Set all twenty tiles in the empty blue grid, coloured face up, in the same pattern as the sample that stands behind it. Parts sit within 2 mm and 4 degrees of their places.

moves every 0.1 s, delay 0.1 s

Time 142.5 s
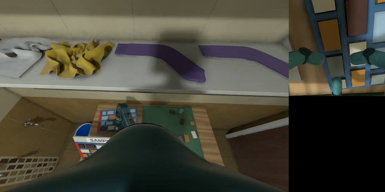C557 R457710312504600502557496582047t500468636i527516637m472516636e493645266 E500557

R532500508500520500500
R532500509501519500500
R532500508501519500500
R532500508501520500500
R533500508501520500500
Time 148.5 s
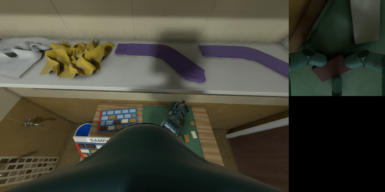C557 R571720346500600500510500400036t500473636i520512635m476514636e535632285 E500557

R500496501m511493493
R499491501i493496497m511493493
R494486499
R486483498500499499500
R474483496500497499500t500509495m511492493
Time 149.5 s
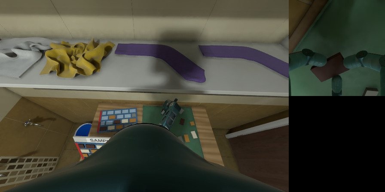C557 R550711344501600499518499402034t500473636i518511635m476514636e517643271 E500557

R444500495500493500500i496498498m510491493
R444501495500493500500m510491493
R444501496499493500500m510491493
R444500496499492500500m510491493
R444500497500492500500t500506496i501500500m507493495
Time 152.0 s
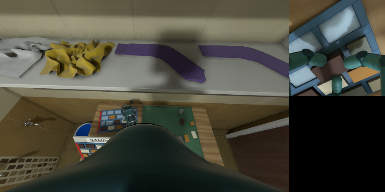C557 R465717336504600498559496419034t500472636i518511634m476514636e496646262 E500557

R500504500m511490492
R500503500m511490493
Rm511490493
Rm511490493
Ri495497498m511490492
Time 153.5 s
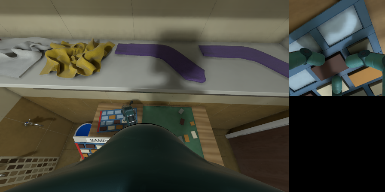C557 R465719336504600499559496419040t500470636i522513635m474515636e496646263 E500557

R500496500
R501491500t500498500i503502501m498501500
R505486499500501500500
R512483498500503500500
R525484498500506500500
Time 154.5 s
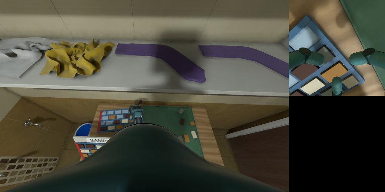C557 R485710334503600498544497410046t500469636i527516637m472516636e501647254 E500557

R554500495500512499500
R554500495500512499500
R553501495500513500500
R553501495500513500500
R554500495500513499500
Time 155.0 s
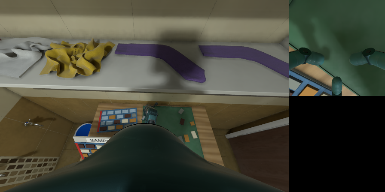C557 R511710332502600499524498403047t500469636i527516637m472516636e503647251 E500557

R554500495501513499500
R554500495501513499500
R553500495500512499500
R553500495500512499500
R554500495500513500500
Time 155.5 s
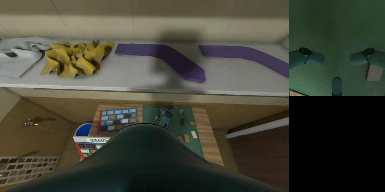C557 R542710329501600500498500400047t500469636i527516637m472516636e507647256 E500557

R554500495500513500500
R554501495500513499500
R553502495500513499500
R552502495500512500500
R547502495500511500500
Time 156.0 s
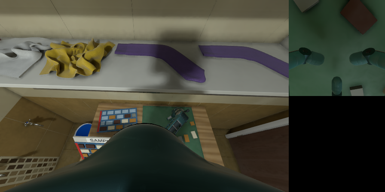C557 R571711327500600500475500403047t500469636i527516637m472516636e519644264 E500557

R539502496500509500500
R528502497500507499500
R517501498500504499500
R507501499
hold
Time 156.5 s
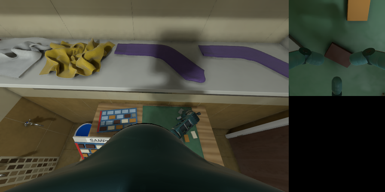C557 R589712325499600500461500408047t500469636i527516637m472516636e531639270 E500557

hold
hold
R500499500
Re499505500
R500499500500501500500e498511499
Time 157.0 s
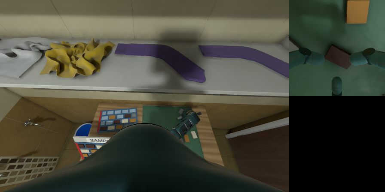C557 R590712325500600500460500408047t500469636i527516637m472516636e531639270 E500557

Re497515498
Re498518499
Re498519499
R500500500e499520499
Re499518500
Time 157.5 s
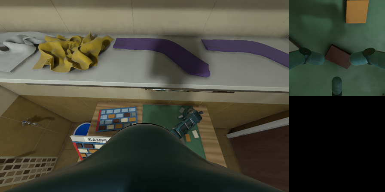C557 R590705325500600500460500408047t500469636i527516637m472516636e530640269 E500557

Re500516500
R500500500e500512500
R500501500e500507501
hold
hold
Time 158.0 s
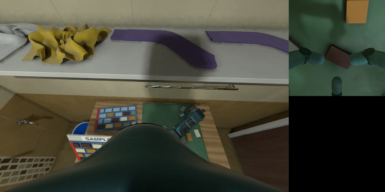C557 R590698325500600500460500408047t500469636i527516637m472516636e530640269 E500557

hold
R500501500
R500509501
R499516501
R499517501
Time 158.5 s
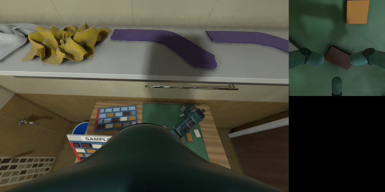C557 R590699325500600500460500408047t500469636i527516637m472516636e530640269 E500557

R500514500
R500510500
R500506500
R500503500
hold
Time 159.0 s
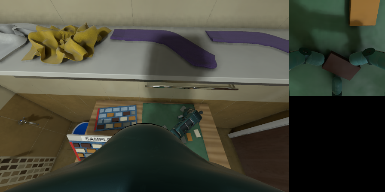C557 R589706325500600500460500408047t500469636i527516637m472516636e530640269 E500557

hold
Rt500501500i498499500m502499500
Rt500504500i496497500m504497500
hold
Rt500505500i496497500m504497500
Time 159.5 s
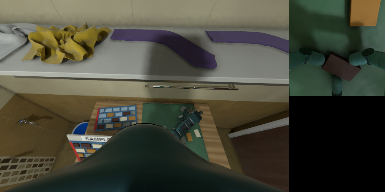C557 R590706325500600500460500408043t500470636i526515637m474515636e530640269 E500557

Rt500504500i496498500m502499500
Rt500499500i499500499
Rt500502499i495497497m505497497
Rt500505497i491495494m510494494
Rt500508496i488493492m513493492
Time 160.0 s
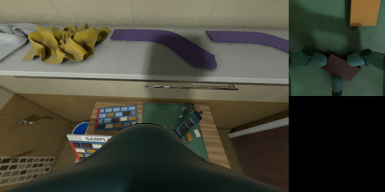C557 R590706325500600500460500408038t500473636i524514637m476514637e530640269 E500557

hold
Rt500506497
Ri487493493
hold
R500499500
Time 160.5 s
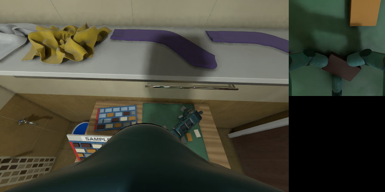C557 R590706325500600500460500408037t500475635i524514637m476514637e530640269 E500557

R500495500
R499491500
R495486500500498500500
R488483499500496500500
R478483497499492500500
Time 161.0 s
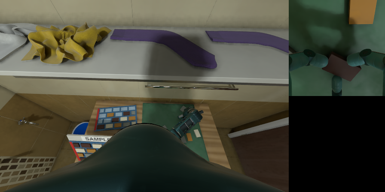C557 R589702325500600500461500408036t500475635i524514637m476514637e529640269 E500557

R468485496499487501500
R458490496499483501500
R453494495499482501500i487494492m513493492
R449497496499481501500i487494492m513494492
R448499497499481501500i486494492m513494492
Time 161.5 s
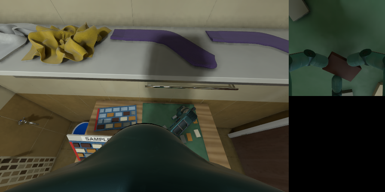C557 R571696323500600499484499401036t500475635i524514637m476514637e519644262 E500557

R447500498499481502500i486494492m513494492
R447500499499480502500t500504498i486494492m514494492
R446500501499480502500i486494492m514494492
R445500503500481502500i486494492m514494492
R445500505500481502500i486494491m514494492
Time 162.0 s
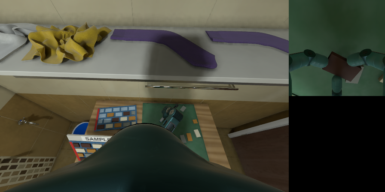C557 R543695322500600497520497402036t500475635i524514637m476514637e507647254 E500557

R446500506500481502500i486494491m514494492
R448500508500481502500i486494491m514494492
R450500509500481502500i486494491m514494492
R453500510500481502500i486494492m514494492
R455500511500481502500i486494492m514494492
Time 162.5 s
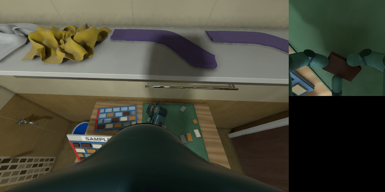C557 R517695325499600496550497413036t500475635i524514637m476514637e503647250 E500557

R458499511500481502500i486495492m514495492
R460499512500481502500i486495492m514495492
R463500512500481501500i486495492m514495492
R464500511500481501500i486495492m514495492
R466500510500481502500i485495492m514495492
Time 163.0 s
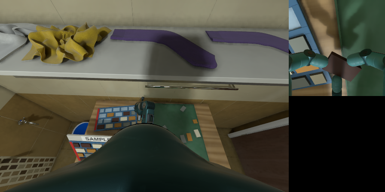C557 R492695330499600495579498439036t500475635i524514637m476514637e503647257 E500557

R468499511501481502500i485495491m514495492
R469499511501481502500t500504499i485495491m514495492
R469500510500481502500i485495492m515495492
R469500509500481501500i485495491m515495491
R470500509501481501500i485495491m515495491
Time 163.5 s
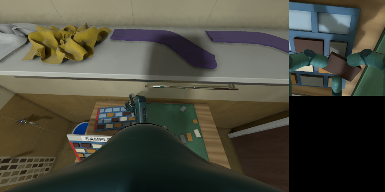C557 R475695336498600495596500471036t500475636i524514637m476514637e500645268 E500557

R469499510501481502500i485495491m515495491
R467499510500481501500i486495491m514495492
R464500510500481501500i485495491m514495492
R460500509501481501500i485495491m515495492
R453501509501484501500i485495491m515495491
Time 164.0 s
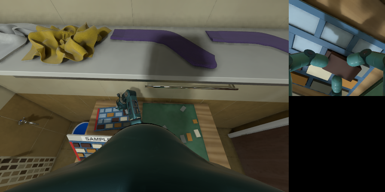C557 R457695341499600495600502506036t500475636i524514637m476514637e493640281 E500557

R447502509501488501500t500503498i485495491m515496492
R445504507501495500500i485496491m514496492
R446506505501502500500i485496491m514496492
R451506503501508500500i485496491m515496492
R458505501501510501500i485496492m515496492
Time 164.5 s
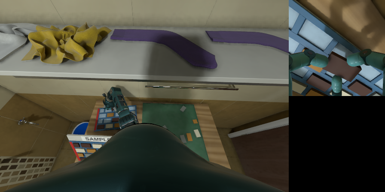C557 R430697344500600496598501522036t500475636i524514637m476514637e478631292 E500557

R471504500501509501500i485496492m515496492
R483503501501506500500i485496491m515496492
R492502501i485496491m515496492
R498501500501501501500i485496491m515496492
R500500500i485496491m515496492
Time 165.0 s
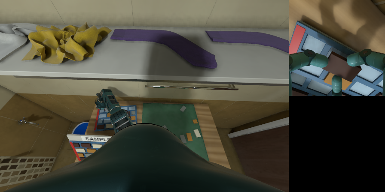C557 R416699345500600498599500510036t500475636i524514637m476514637e469625295 E500557

Ri485496491m515496492
Ri485496491m515496492
R501504499500500499500i485496491m515496492
R501508497500500498500i485496491m515496492
R500509497t500502499i485496491m515496492
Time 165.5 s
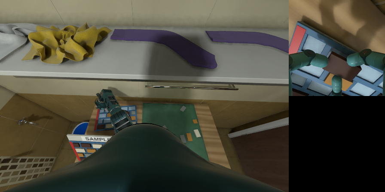C557 R416700345499600498600501510036t500475636i524514637m476514637e470625295 E500557

R500508499i485496491m515496492
R500506500i485496491m515496492
R500504500i485496491m515496492
R500503500i485496491m515496492
R500502501i485496491m515496492
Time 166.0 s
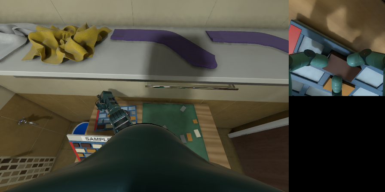C557 R416704344501600498600499510036t500475636i524514637m476514637e469624295 E500557

R500501500i485496491m515497492
Ri485496491m515497492
Ri485496491m515497492
Ri485496491m515497492
Rt500501499i489497493m511497494
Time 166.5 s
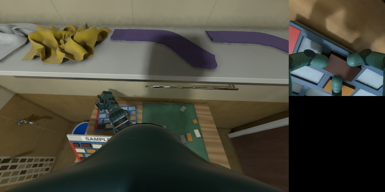C557 R416705344501600498600500510036t500475636i524514637m476514637e468624296 E500557

Rt500501500i496499498m504499498
Rt500499500i501500500m499500500
Rt500498500m499501500
R500500500t500497500i502501500m498501500
Rt500497500
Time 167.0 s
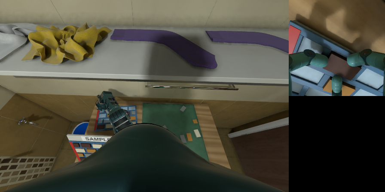C557 R416705344501600498600500510037t500475636i524514636m476514637e468624296 E500557

hold
R500496500
R501491500t500497501i502501500m499501500
R506486500500498500500m498501500
R514483501500496500500i502501500
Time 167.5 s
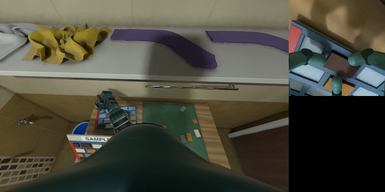C557 R416703344500600498600500510043t500471636i526515637m474515637e469625295 E500557

R527484501500492500500t500498500
R538487501501489500500t500499500
R549493500501488500500
R555498499501488499500
R557500495501492499500
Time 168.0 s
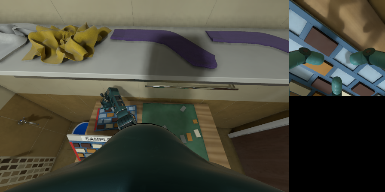C557 R432696344500600500597500525047t500468637i528516637m472516637e479632291 E500557

R557500491502497499500
R556501486502504500500
R555501483501509500500
R553500481501515500500
R551500481501518500500
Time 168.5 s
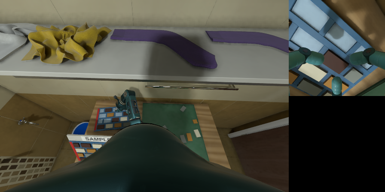C557 R461696339500600503597500526047t500468637i528516637m472516637e495642278 E500557

R549501482501519500500
R548501485501520500500
R549500487502520500500
R551500489501520500500
R554500492501519500500
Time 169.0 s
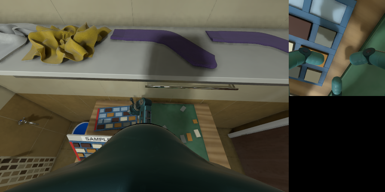C557 R488696331499600506600501491047t500468637i528516637m472516637e503647260 E500557

R556501494501519500500
R557500497501518500500
R557500500501518501500
R557500503501518501500
R558500505501517500500
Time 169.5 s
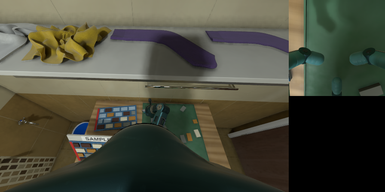C557 R517695328499600508591504458047t500468637i528516637m472516637e506647256 E500557

R558500507501516500500
R558500509501517501500
R557500511501517501500
R556500513501517500500
R555501514501518501500
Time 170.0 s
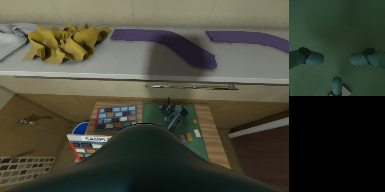C557 R548696332499599510573508432047t500468637i528516637m472516637e517644265 E500557

R555501516502518501500
R555502517502519501500
R553503518501519501500
R546503517501517501500
R538503515502514501500
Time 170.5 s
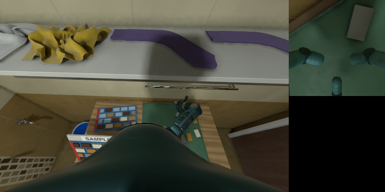C557 R577697341500599512546511412047t500468637i528516637m472516637e535636276 E500557

R526503510502510501500
R516502506501506500500
R507501503500503499500
hold
hold
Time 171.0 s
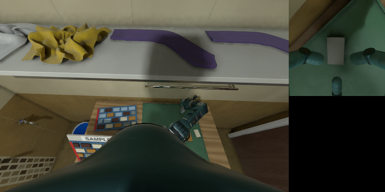C557 R590698346500599514530513406047t500468637i528516637m472516637e544628281 E500557

hold
R499508503
R499515506501500501500
R499516505
R500513502
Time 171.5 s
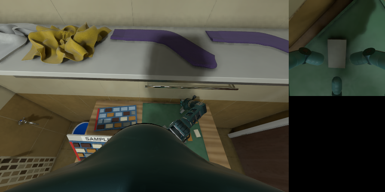C557 R590701347500599514530513406047t500468637i528516637m472516637e546626283 E500557

R500509500
R500506499500500499500
R500503499
hold
hold
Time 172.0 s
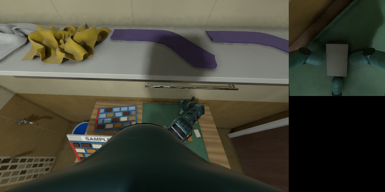C557 R590706347501599514530513406047t500468637i528516637m472516637e548624285 E500557

Rt500502500i497499500m502499500
Rt500504500i496497500m504498500
Rm505497500
Rt500506500i496497500m505497500
Rt500501499i499499499m501499499
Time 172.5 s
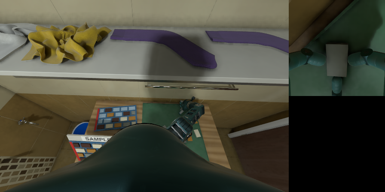C557 R590706347501599514530513406041t500471637i525514637m475515637e548624284 E500557

Rt500503498i495497497m503498497
Rt500506496i491495495m508496495
Rt500509495i488493493m511494494
Rm509495495
hold
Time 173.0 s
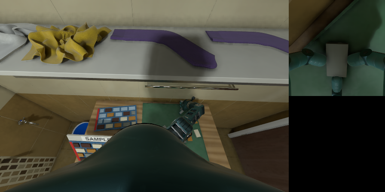C557 R590706347501599514530513406036t500472637i524514636m479512635e548624284 E500557

Rm507496496
hold
hold
R500496500
R499491500
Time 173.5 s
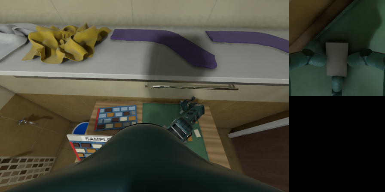C557 R590706347501599514530513406036t500472637i524514636m480512635e548624284 E500557

R495486499500498500500i488492493m506496497
R488483496500495500500
R477483492499491499500t500510494i488492492
R466485488499488498500i488491492m504497498
R457490486499484498500i488491492
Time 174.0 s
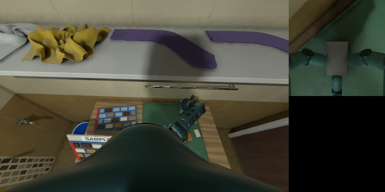C557 R586699346500599514535513407035t500472637i524514636m481511634e541631280 E500557

R452495484498482499500i488491492
R449498483498481499500i488491492
R448500483499481498500i489491492
R447501483499480498500i489491492m504498499
R447501483498480499500i489490492
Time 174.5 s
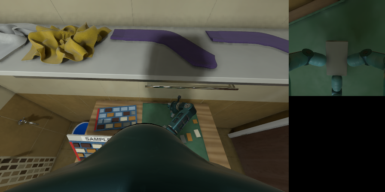C557 R560696337501599512564509424035t500472637i524514636m481511635e524642269 E500557

R447500484498481499500i489490492
R446500485498481499500i489490492
R445500486499480499500i489490492
R445500488499480500500i490490493
R445500490498481500500t500509494i490490493m503498499
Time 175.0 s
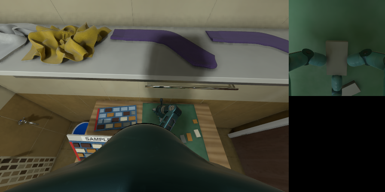C557 R534696329500600510585505448035t500472637i524514636m481511635e510646259 E500557

R446500493498481500500i490490492
R447500497499481500500i490490492
R447500500499481500500i490490492m502499499
R448500504499481500500i490490493
R450500508499481500500i490490493
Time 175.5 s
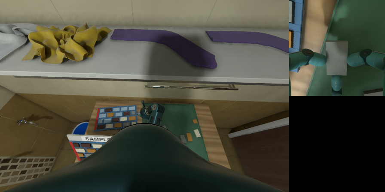C557 R502696325499600507599502485035t500472637i524514636m481511635e504647254 E500557

R452500511499481500500i490490492
R454500514499481501500i490490493
R456500516499481501500i490490493m501499500
R457499517499481501500i490489493
R458499517499480501500i490489493
